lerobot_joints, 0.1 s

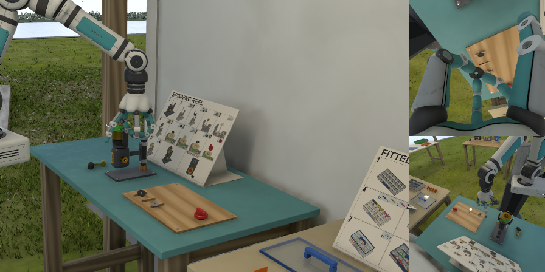R joints 39 13 110 -1 56 52, 432 -302 186, 0 -1 -100, -1 -100 1, 21, tips 0 -19 132, 94 -31 142, 11 15 133, -11 16 132, -93 -30 143. Torso joints 675. Camera -685 -1595 655, 72 64 -26, 67 -74 4
{"j1.pos": 38.9, "j2.pos": 13.3, "j3.pos": 110.2, "j4.pos": -0.6, "j5.pos": 56.1, "j6.pos": 52.2, "grip.pos": 14, "thumb_x.pos": 0.0, "thumb_y.pos": -18.6, "thumb_z.pos": 132.3, "index_x.pos": 94.3, "index_y.pos": -30.8, "index_z.pos": 142.4, "middle_x.pos": 10.8, "middle_y.pos": 14.6, "middle_z.pos": 132.6, "ring_x.pos": -11.3, "ring_y.pos": 15.8, "ring_z.pos": 132.5, "little_x.pos": -93.1, "little_y.pos": -30.3, "little_z.pos": 143.0, "t1.pos": 674.7}

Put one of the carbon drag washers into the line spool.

{"j1.pos": 33.2, "j2.pos": 10.4, "j3.pos": 111.4, "j4.pos": 0.1, "j5.pos": 58.2, "j6.pos": 57.5, "grip.pos": 4, "thumb_x.pos": 0.0, "thumb_y.pos": -15.6, "thumb_z.pos": 130.2, "index_x.pos": 94.0, "index_y.pos": -30.8, "index_z.pos": 142.6, "middle_x.pos": 8.8, "middle_y.pos": 11.8, "middle_z.pos": 130.6, "ring_x.pos": -10.0, "ring_y.pos": 14.3, "ring_z.pos": 130.8, "little_x.pos": -93.5, "little_y.pos": -30.3, "little_z.pos": 143.0, "t1.pos": 674.7}
